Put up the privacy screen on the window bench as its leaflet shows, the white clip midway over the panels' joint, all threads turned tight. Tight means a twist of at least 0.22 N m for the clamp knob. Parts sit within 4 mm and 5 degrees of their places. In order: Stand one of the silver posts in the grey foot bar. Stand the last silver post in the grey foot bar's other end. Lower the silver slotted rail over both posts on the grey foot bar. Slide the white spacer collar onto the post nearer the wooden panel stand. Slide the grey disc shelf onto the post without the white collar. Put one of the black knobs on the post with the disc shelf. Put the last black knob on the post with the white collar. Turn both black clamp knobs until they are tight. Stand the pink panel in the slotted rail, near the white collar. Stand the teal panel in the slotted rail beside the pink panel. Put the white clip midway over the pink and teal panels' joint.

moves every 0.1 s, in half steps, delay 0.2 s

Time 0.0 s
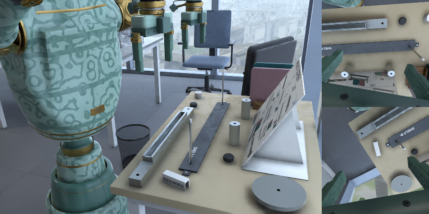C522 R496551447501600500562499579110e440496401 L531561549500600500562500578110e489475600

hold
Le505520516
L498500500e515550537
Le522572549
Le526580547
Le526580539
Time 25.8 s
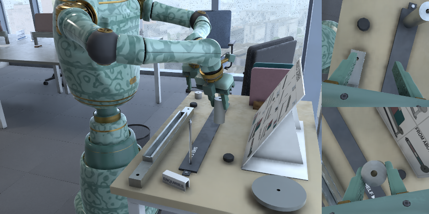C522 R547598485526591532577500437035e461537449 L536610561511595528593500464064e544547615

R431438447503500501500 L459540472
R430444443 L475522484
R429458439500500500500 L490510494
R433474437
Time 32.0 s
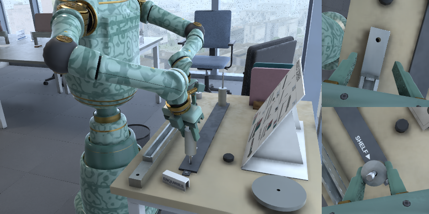C522 R521615461526591532577500436034e438541441 L522625551511596527593500464064e537556604

R499520498
R499510498
hold
hold
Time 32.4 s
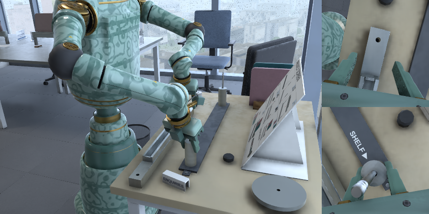C522 R521624461526591532577500436034e440545442 L522625552511596527593500464064e537556604

hold
R499502498498500501524
hold
R500502500500500500500
hold
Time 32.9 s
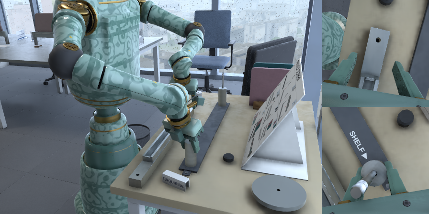C522 R521624461526591532577500436046e440545442 L522625552511596527593500464064e537556604

R498492501
R495480496
R489462488
R483444482500502500500
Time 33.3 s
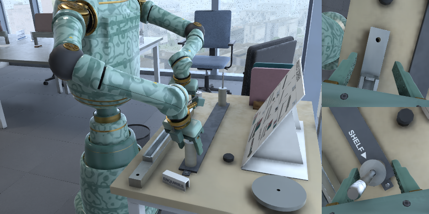C522 R521624460526591532577500436058e440545442 L522625551511596528593500464064e537556604

R479440479499512503500
R479450479499526507500
R480470481500542512500
R482488485501558513500
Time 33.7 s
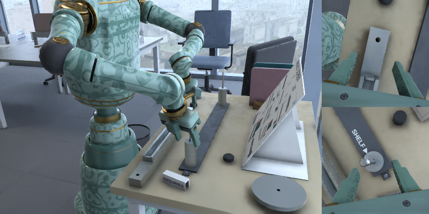C522 R518614457527591530575500434058e434540441 L522625551511596528593500464064e537556604

R479500487500568516506
R474506487499570514500
R470506487501570513500
R468508488500570512500
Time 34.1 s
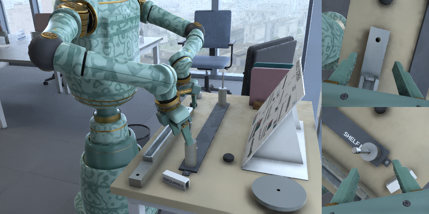C522 R514611453528594520544506410064e429538440 L522625551511596528593500464064e537556604

R469508490500572512500
R470508491500572509500
R470510491500572509500e493494499
R468512492500572509500
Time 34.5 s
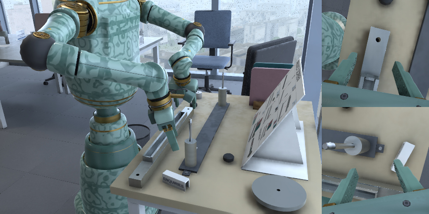C522 R508612451526596506494507400064e424537440 L522625551511596528593500464064e537556604

R468512492499572507500
R465514494498572505500
R466514496498572505500
R467516498498572505500
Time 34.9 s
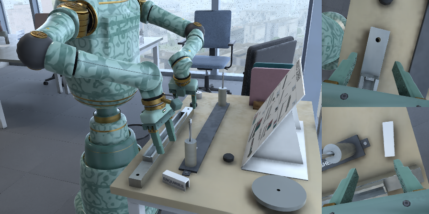C522 R501615449521598494445506417064e422537440 L522625551511596528593500464064e537556604

R467516498497572504500
R467518498497572504500
R466518501496572505500
R465520503494572506500
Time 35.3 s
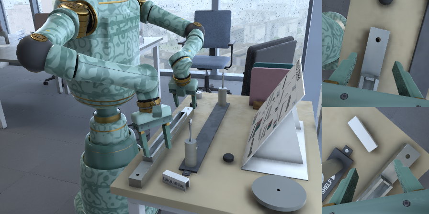C522 R494618448512598484410504456064e422538440 L522625551511596528593500464064e537556604

R466520505490570503500
R466520505489566504500
R471514505489556504500
R481510503490540503500e519504501
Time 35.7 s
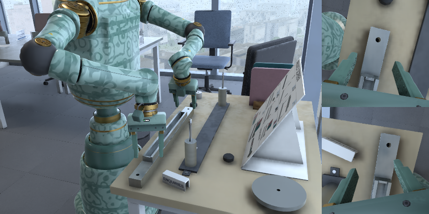C522 R487623448499597477400501506064e424541440 L522625551511596528593500464064e537556604

R488506502494522501500
R496502500497508502500
hold
R500498500
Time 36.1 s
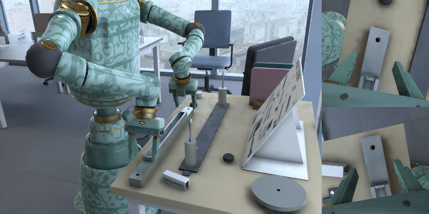C522 R483625449490596472407500536064e426543441 L522625551511596528593500464064e537556604

hold
R500502500 L499502503
R499508498 L500508504
R500518496 L501518506500502500500
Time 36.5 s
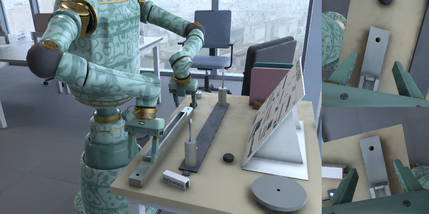C522 R483625449489595472407500537064e427543441 L522625551511596528593500464064e537556604

R498528492 L501530511
R497534490 L501536513
R497532490 L502534512e491530512
R498528492 L503530510
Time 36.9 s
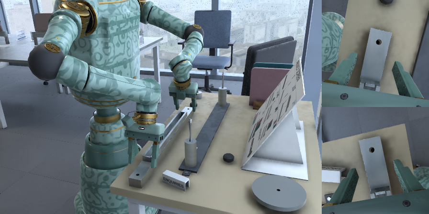C522 R483629448489595472407500536064e427544441 L522629553511596527593500463064e537559605

R498524492 L503524510
R497518495 L502518508
R498512497 L500512504
L499506503
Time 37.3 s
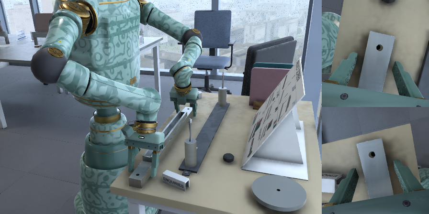C522 R482636446489595472407500537064e428547442 L523636555511596527593500463064e535564607

hold
R498500501 L500500500
R498500501502500499460 L500500500502500499460
R498500501502500499460 L500500500502500499460
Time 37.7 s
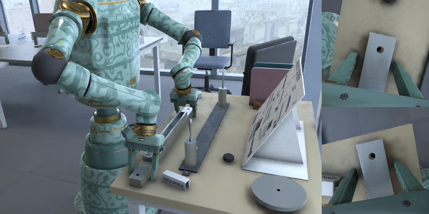C522 R482637445489595472407500536064e428548442 L523637555511596527593500463064e535565608

R500498500500500500460 L500498500500500500460
R500498500500500500490 L500498500500500500490
R500498500500500500490 L500498500500500500490
R498498501500500500490 L498498501500500500490
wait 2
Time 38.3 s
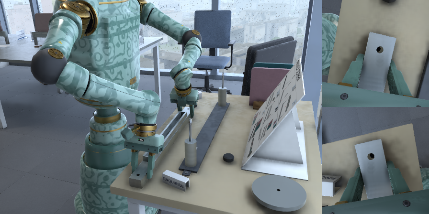C522 R482637445489596473407500536040e428548442 L523637555511595528593500463040e534565607

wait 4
L500498500
L501498502
hold
hold
R500488500 L501488502
R501476502 L501474502
R506452503 L506450503
R512432505 L512432505497500499500
R523416508 L522416506
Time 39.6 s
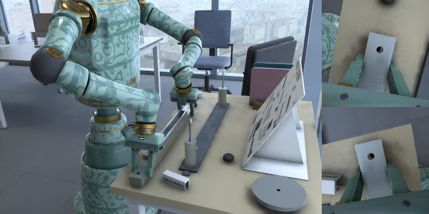C522 R482635446489596473407500537040e427547441 L523635555511595528593500463040e535563608

R527408512 L528408510
R532406512 L531404510
R533406514 L534402511e523432521
R536408515 L535402510e520434523
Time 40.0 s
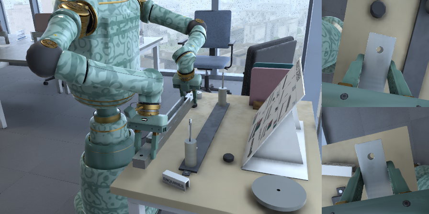C522 R486619447490596472407500536040e427541440 L527619557512595528593500463040e541552610

R538410515 L536406512
R544414517 L543410515498500501500
R553420521 L551416518
R565438526e573470512 L564436521
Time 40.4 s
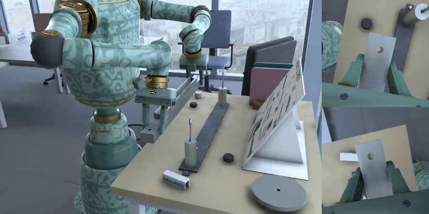C522 R493600450490596473407500536040e432536440 L535600560512595528593500463040e545537614

R576458529 L576458526
R586484532 L584482531498500501500
R590504535 L587502534e503526535
R589516533497500499500 L586516532
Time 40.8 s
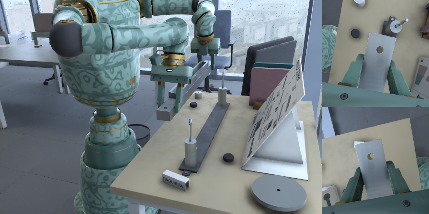C522 R506587454489596473407500537040e445530442 L548587564511595528593500462040e547528621

R581522531 L581522531
R560520522e557500532 L560518522
R537514514e535496522 L536512515
R517506506e515496510 L516504507
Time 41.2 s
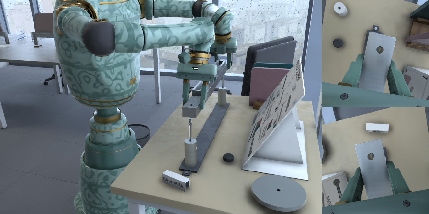C522 R525589461488596473407499537040e463532449 L566589571511596528593501462040e547534627

hold
hold
hold
hold
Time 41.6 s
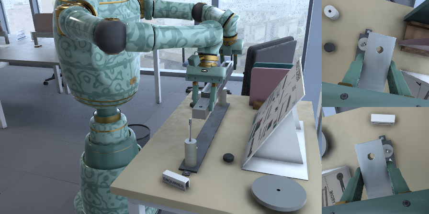C522 R530592463489596473407500536040e468532452 L571591573511596527593500463040e547537628

hold
R497498499
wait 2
R490498503 L491498505
R479498507 L483498507
R469498510 L474500510
R467500511 L470500512
R472504511 L475504512
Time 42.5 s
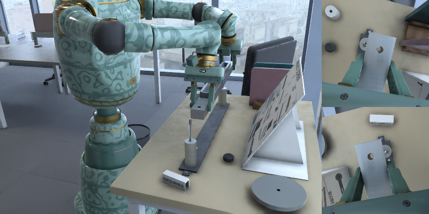C522 R528592464489596473407500537040e467532451 L570592573511596527593500462040e547536629

R482504508 L484506509
R490506503 L491510505
R497508502 L497512502
R498510501 L499512503
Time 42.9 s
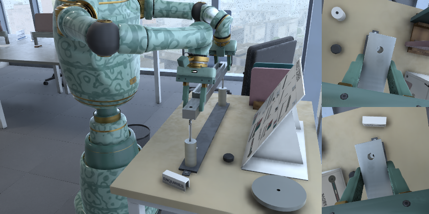C522 R523593466489596472407500537040e464532449 L565593575511596527593500462040e547536632

R498510501 L499510503
R498508501 L499510503
R497508499 L498510501
hold
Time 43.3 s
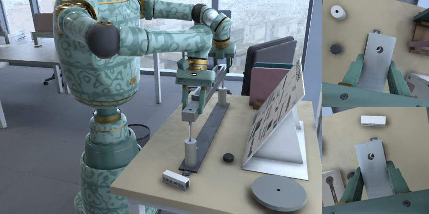C522 R522595466489595472407500537040e464534449 L564595575511596527593500462040e547538632

hold
hold
R498502501 L501502502
R498510501 L501510502
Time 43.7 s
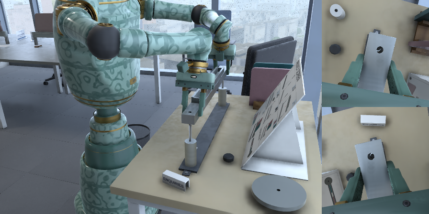C522 R522597466489595472407500537040e464535449 L564597575511596527593500462040e547539632

R500514500 L499514503
R500512500 L499512503
R498506501 L499508503
hold
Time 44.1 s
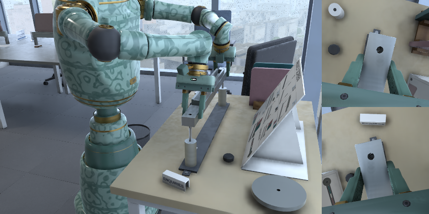C522 R522599466489595472407500537040e464536450 L564600575511596527593500462040e547541632

hold
hold
R499504498 L498504501
R499512498 L498512501
R497526499 L499526503
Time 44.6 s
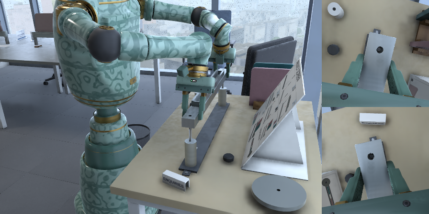C522 R522600466489595472407500537040e464536450 L564601575511596527593500462040e546542632

R498536501 L501536502502500499500
R498542501 L499542503
R498540501 L499542503
R497534499 L499536503
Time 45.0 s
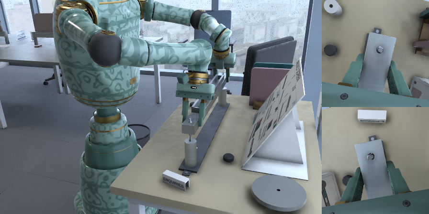C522 R522606466489595472407500537040e464539450 L564607575511596527593500462040e546545631

R497526499 L499526503e492526498
R499514498 L499516503e495518498
R499508498 L499508503
hold
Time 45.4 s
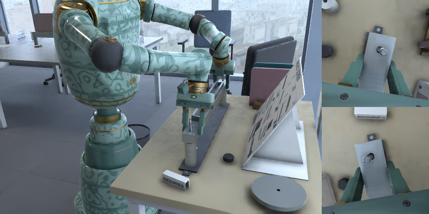C522 R522613466489595472407500537040e464544451 L564614575511596527593500462040e544551631

hold
hold
R497500499500498500524 L499502503502500499524
hold
hold
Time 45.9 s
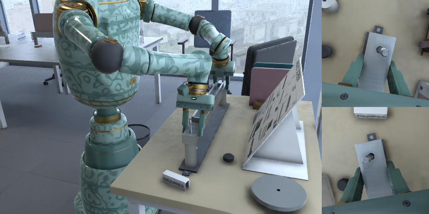C522 R522614466489595472407500537040e464544452 L564614575511596527593500462040e544552631

R500498500500500500500
R501492502 L499492498
R501484506 L498482497
R501470506 L492466493498500501500
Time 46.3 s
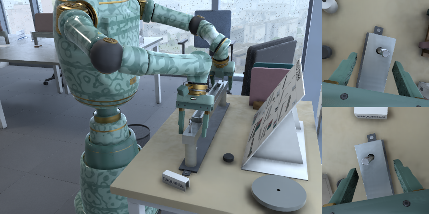C522 R522614466489595472407500537064e464544451 L564615575512595528593500462064e544552631

R498456501 L483448489497498499500
R490454485503500501509 L468442495495496498500
R478466460 L446452509491494500500
R470484437 L432474531490492503492
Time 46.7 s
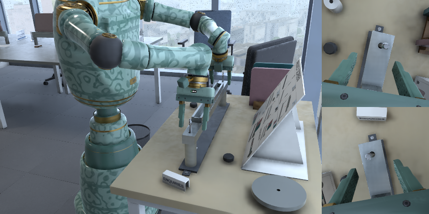C522 R522607466489595472407500536064e464541451 L562607574512596526593499463064e545548631

R468500426 L428498551490492503500
R475510434 L435518568493490504500
R484512454497500499500 L447530582494486506500
R490508474 L455536589495484507500
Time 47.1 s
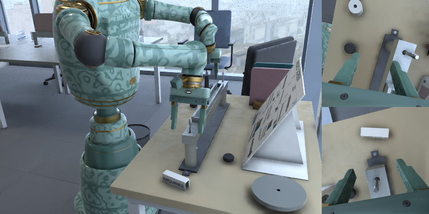C522 R517605453489596473407499537073e456538446 L549603581510597520595497468056e545543641

R497504490 L460540589497486506500
R499500498 L459542587497486506500e454524590
L457544583494484506500
L456546582494484506500
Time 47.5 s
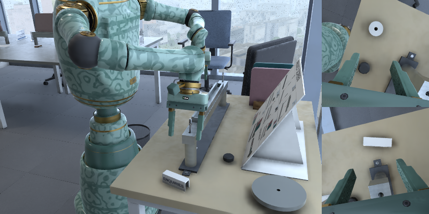C522 R515607448489595472407500537073e452539445 L540610599504598517598500478056e539546659

L457546583496488505500
L459540582497490502500
L458534581495490498500
L462524567495490496500
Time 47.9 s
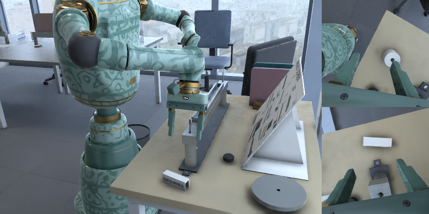C522 R515607448489595472407500537073e452539445 L531620616499599513599503488056e528549678

L473514547498494497500
L485506527499498498500
L492502511
hold
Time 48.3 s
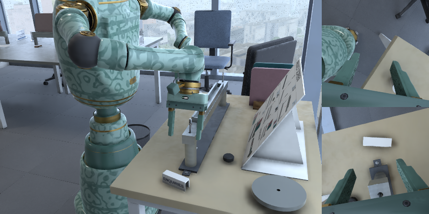C522 R515607448489595472407500537073e452539445 L524625629500599510600500493056e516545690

hold
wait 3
L502502499
hold
hold
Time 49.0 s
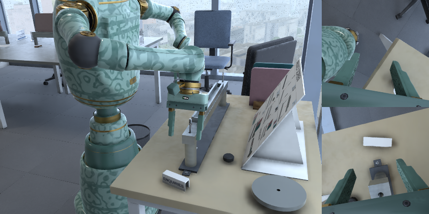C522 R515607448489595472407500537073e452539445 L524625629500599510600500493056e515544691

hold
B501498500
B505494500
B511488500
B516481500
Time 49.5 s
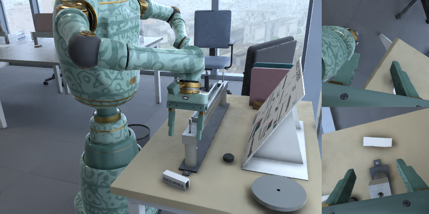C522 R515607448489595472407500537073e452539444 L524625629501599510600500493056e515545691

B521475500
B524471500
L499498498 B526469500
B526468500
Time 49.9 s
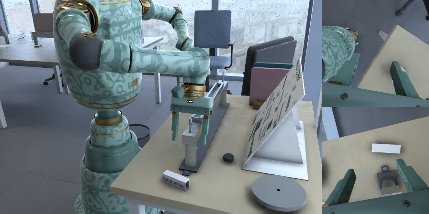C522 R517607441489595472407500537073e455539436 L526625622500599510600500493056e518545682

B526469500
B524472500
B521476500
B516480500
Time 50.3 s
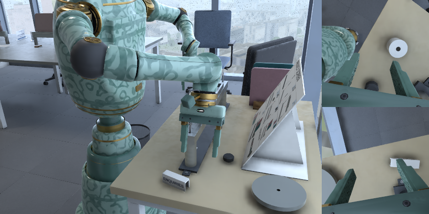C522 R523607422489595472407500537073e461539419 L532625603500599510600500493056e524545665

B511487500
B505494500
hold
hold
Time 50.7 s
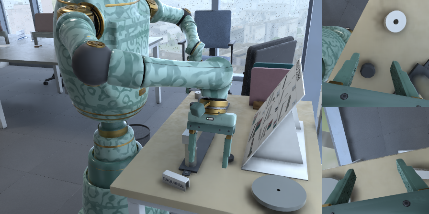C522 R527607412489595472407500537073e464539409 L536625593500599510600500493056e527545655

hold
hold
hold
hold
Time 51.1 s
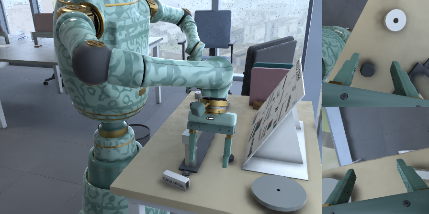C522 R527607412489595472407500537073e464539408 L536625593501599510600500493056e527545655

E501501
E512513
E531534
E548553
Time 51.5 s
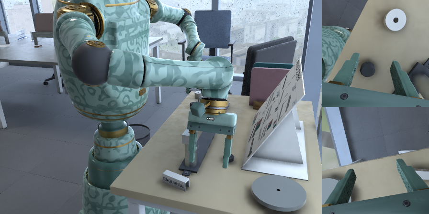C522 R527607412489595472407500537073e464539408 L536625593501599510600500493056e527545655

E549555
E534538
hold
hold
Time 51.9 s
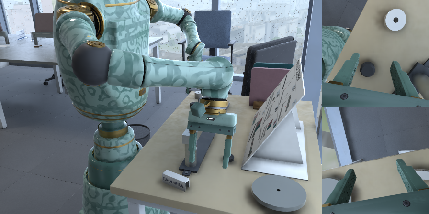C522 R527607412489595472407500537073e464539408 L536625593500599510600500493056e527545655

hold
hold
hold
hold
R508504498502494493500 L508502506501500502500
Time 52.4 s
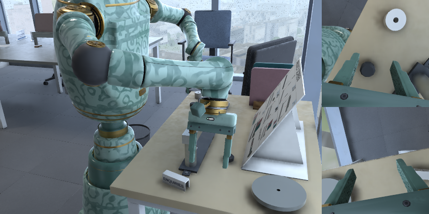C522 R527607412489595472407500537073e464539408 L536625593500599510600500493056e527545655

R519512494504486486500 L517504516
R535522492508474472500 L525504536501500504500
R551530489511464461500 L527502556
R557534489513458454500 L523498570
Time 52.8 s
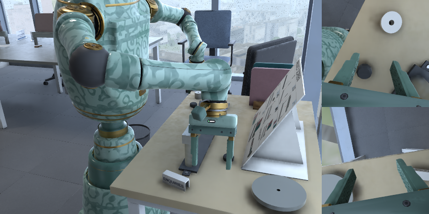C522 R530608411497596474405506530073e463540408 L538626595499599510600501493056e527544655

R560534492514456450500 L512494569499500498500
R559532495515456447500 L503494551499500496500
R556532498517458447500 L498494530
R553530503519462444500 L500496513499500498500
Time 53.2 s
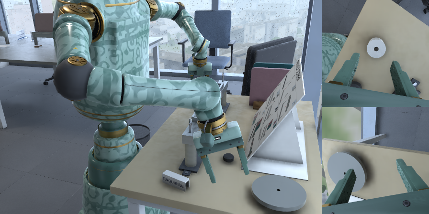C522 R542616409534593488406535503073e454546407 L543625609499599511600502493056e520537661

R550528508518466440500
R545524510514474442500
R538520509513482446500
R530514508510490455500
